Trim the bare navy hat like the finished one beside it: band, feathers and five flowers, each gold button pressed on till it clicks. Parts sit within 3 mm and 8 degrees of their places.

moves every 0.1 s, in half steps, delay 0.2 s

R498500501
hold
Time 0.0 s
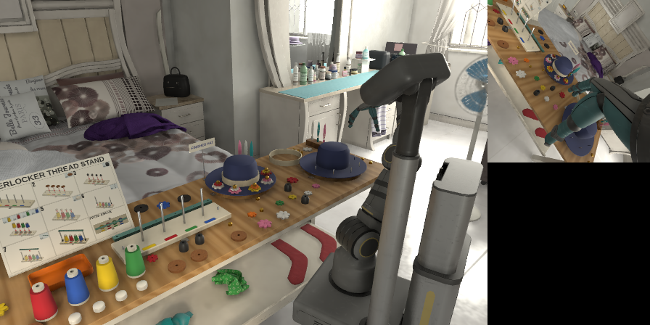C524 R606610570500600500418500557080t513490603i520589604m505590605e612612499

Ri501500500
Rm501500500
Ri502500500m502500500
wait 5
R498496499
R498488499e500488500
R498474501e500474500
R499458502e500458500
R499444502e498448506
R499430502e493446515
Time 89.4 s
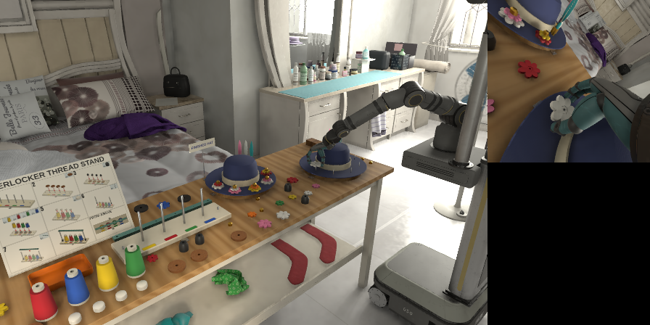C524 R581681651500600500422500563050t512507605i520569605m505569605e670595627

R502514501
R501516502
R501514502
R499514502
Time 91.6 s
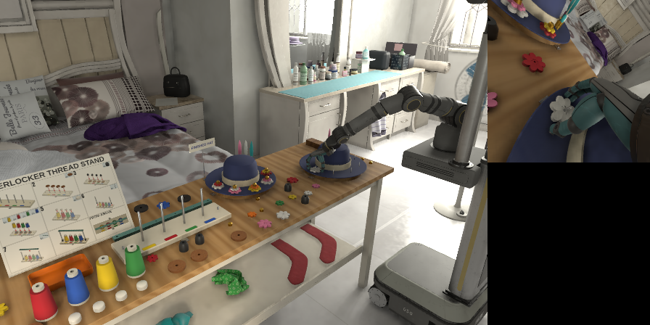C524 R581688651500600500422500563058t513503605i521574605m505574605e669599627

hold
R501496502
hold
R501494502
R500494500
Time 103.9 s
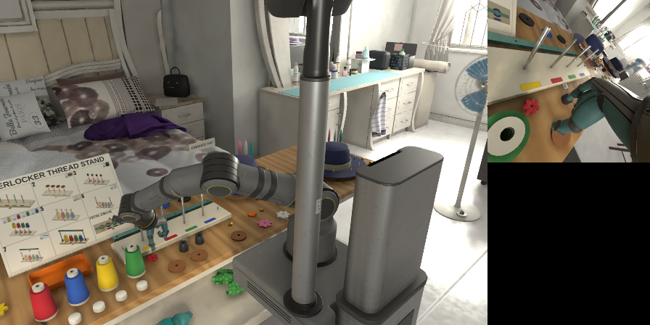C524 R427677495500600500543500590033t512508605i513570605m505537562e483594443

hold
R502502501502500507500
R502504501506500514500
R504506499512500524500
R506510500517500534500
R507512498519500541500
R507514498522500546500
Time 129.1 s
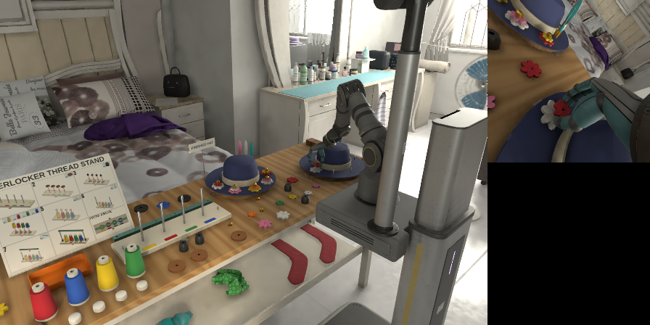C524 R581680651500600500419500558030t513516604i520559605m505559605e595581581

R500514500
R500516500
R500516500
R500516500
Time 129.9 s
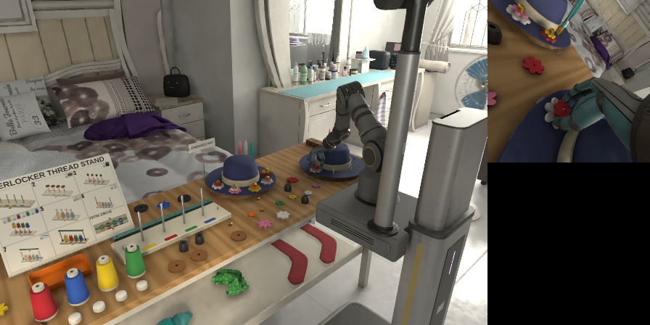C524 R581685651500600500419500558030t513516604i520559605m505559605e595584583

hold
hold
Rt500511498i500495499m500495499
Rt500504500i500498500m500498500
R500498500t500499500i500501500m500501500
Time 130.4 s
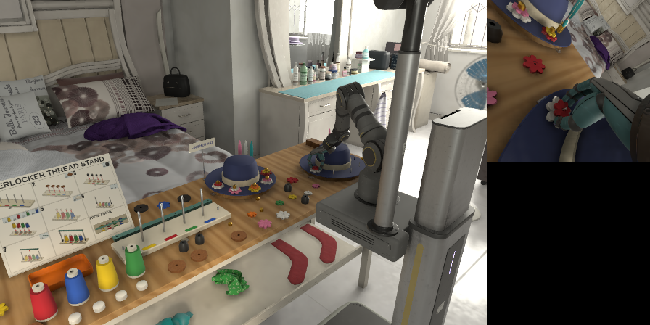C524 R581685651500600500419500558030t513516604i520559605m505559605e595584583

Rt500499500m500501500
Rt500498500i500502500m500502500
Rt500498500i500502500m500502500
Rt500496500i500505500m500506500
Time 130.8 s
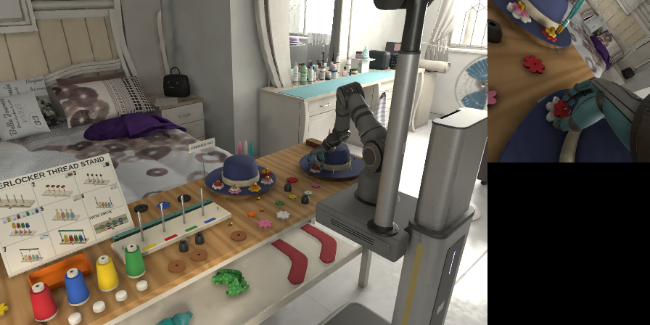C524 R581685651500600500419500558035t513514605i520561605m505561606e595584583

Rt500498500m500505500
hold
hold
hold
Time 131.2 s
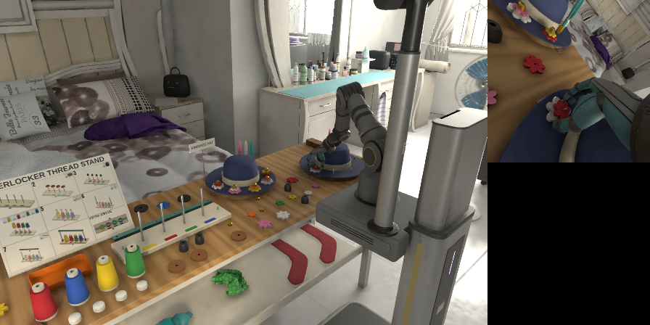C524 R581685651500600500419500558042t512511605i520566605m505567606e595584583

R500498500
hold
R500496500t500501500
R500494500
R500492500
R500486500
R502478501
R501466502
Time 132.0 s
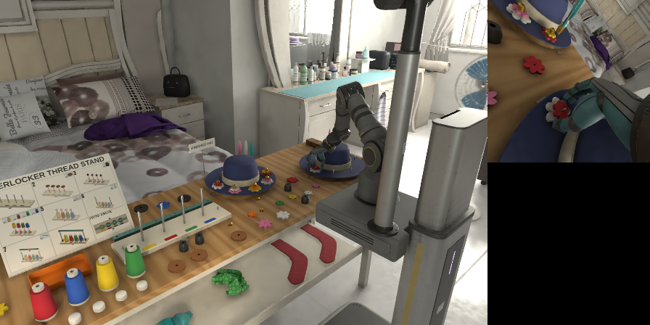C524 R581684651500600500419500558041t512512605i520566605m505567606e595583583

R501460502
R500460500
R498470499
hold
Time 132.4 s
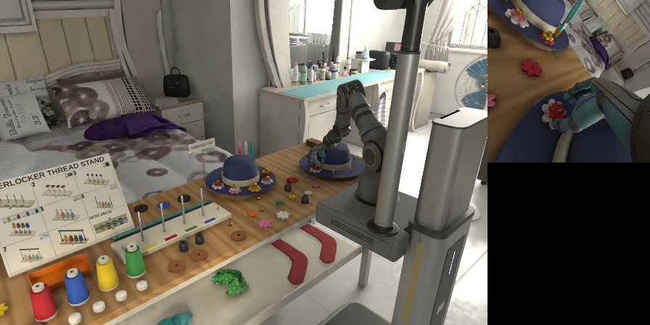C524 R581680652500600500419500558041t512512605i520566605m505567606e594581581

R500492500
hold
hold
hold
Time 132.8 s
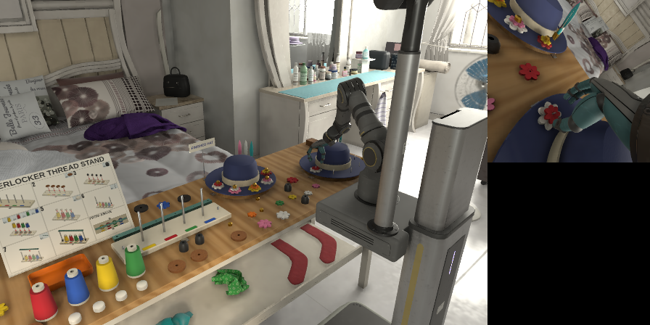C524 R581677651500600500419500558041t512512605i520566605m505567606e594579580

R487490488500496500500t500505500i500495500m500494500
R469482470500492500500
R444480444500484500500t500505500i500495500m500494500
R424486421500478500500t500504499m500498499
R408494404500472500500t501508498i499496499m500496498
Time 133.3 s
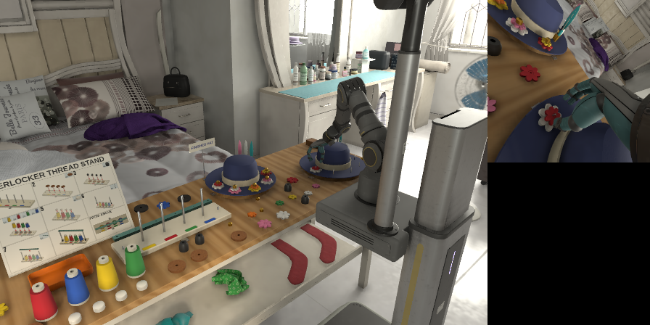C524 R577675648500600500417500556032t513516605i520561605m505561606e594577577

R398498394500468500500t500501500i500499500m500499500
R393500389500468500500m500500501
R393502389500466500500
R393504389498468499500m500501500
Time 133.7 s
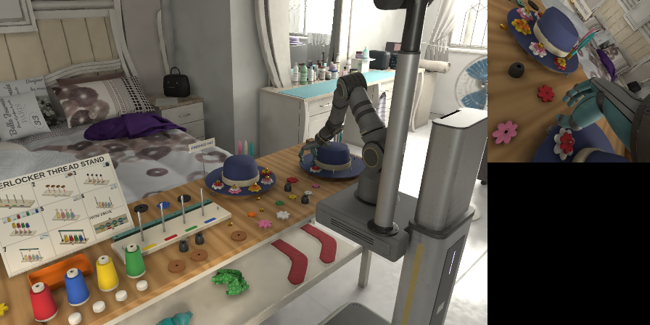C524 R563674633500600501409499542027t513520604i520559605m505559605e591571570

R393504389498466499500
R393502389498468499500
R393502389500468500500
R393502389500468500500
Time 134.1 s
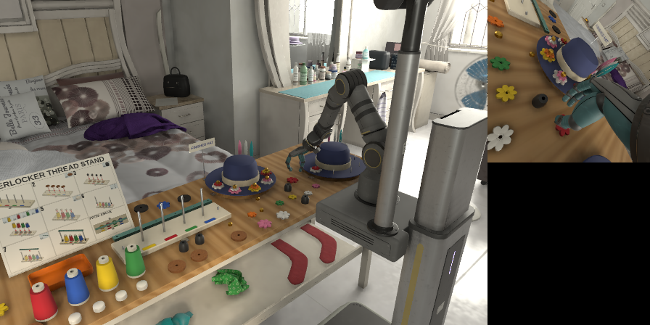C524 R548675618500600500404500528028t513519604i520560605m505560605e588568563

R393502391500468500500
R393502389499466502500
R393502389499466502500
R395502389499468502500
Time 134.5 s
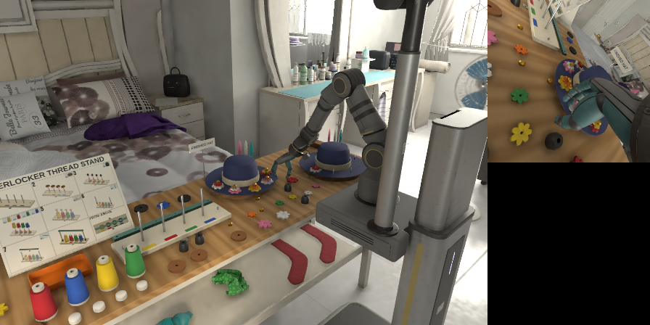C524 R532675600500600501401500511029t513519604i520560605m505560605e584567558

R395502391500468500500
R395502391498468499500
R393502389500468500500
R393502389500468500500
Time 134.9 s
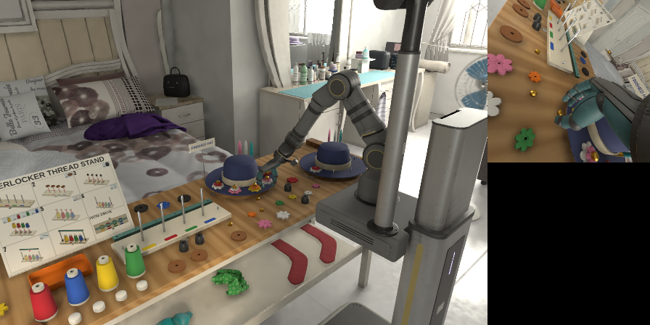C524 R515675583500600501400500494029t513519604i520560605m505560605e578569554

R393502389500468500500
R393502391499468502500
R395504391499468502500
R405518400499470502500
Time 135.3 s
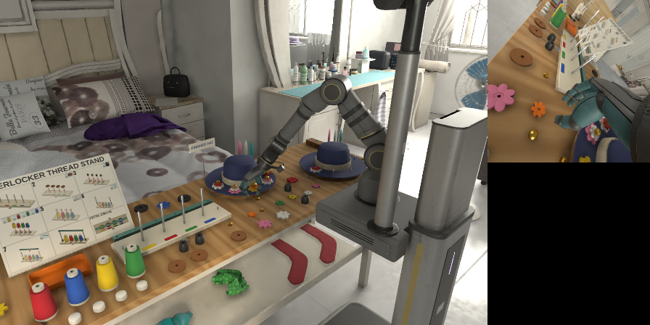C524 R497676564500600501403501475029t513519604i520560605m505560605e570572550

R419534413500474500500
R444548442500482500500
R466550467
R485538487
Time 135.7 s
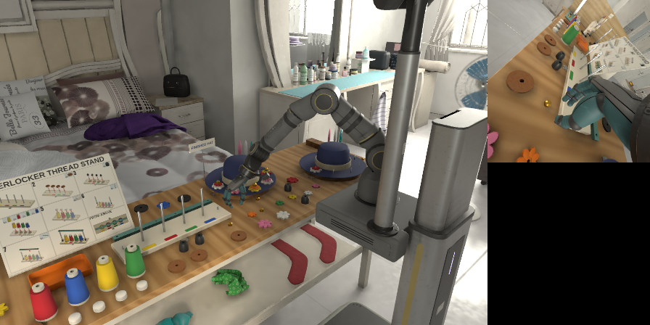C524 R483680549500600501408501461029t513519604i520560605m505560605e561580545

hold
hold
hold
hold
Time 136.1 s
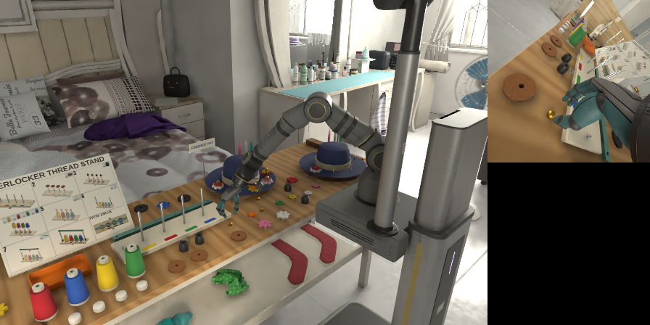C524 R481685548500600500409500459029t513519604i520560605m505560605e558584546

hold
R502498501
R502506501
R502520501
R499534502e490524520
R499546502
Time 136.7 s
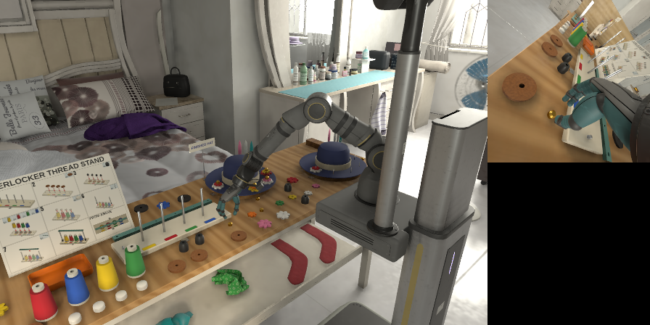C524 R481686547500600500409500459029t513519605i520560605m505560605e558584546

R499546502
R501540502
R502528501
R502516501
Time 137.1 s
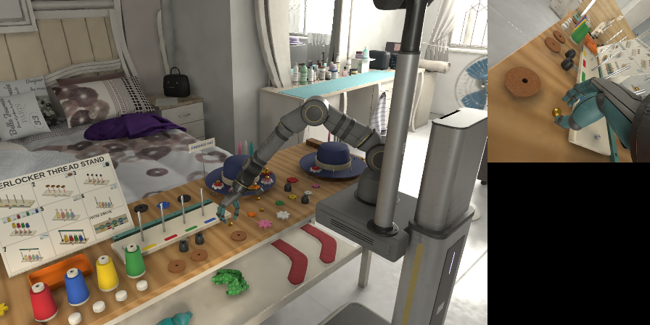C524 R481692548500600500409500459029t513519604i520560605m505560605e556589549

hold
hold
hold
Ri500501500
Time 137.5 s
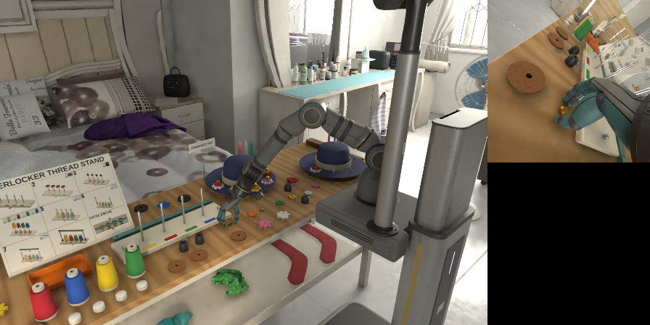C524 R481695548500600500409500459028t513519604i520560605m505560605e555590550

Rt500503500i500497500m500497500
Rt500505500i500495500m500495500
Rt500505500
Rt500505500i500494500m500495500
Rt500504500i500494500m500495500
Rt500504500i500494500m500495500
